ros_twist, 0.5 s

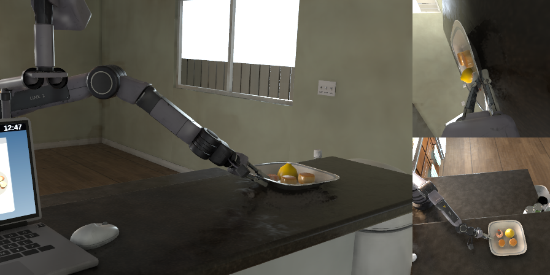R 555 -486 202, 83 -20 -52, -53 1 -85, 3. Camera -351 -1370 544, 62 77 -19, 78 -62 4

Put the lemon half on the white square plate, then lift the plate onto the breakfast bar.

twist: {linear: {x: 0.000, y: -0.001, z: -0.003}, angular: {x: 0.01, y: 0.03, z: 0.00}}
gripper: {position: 0.016}
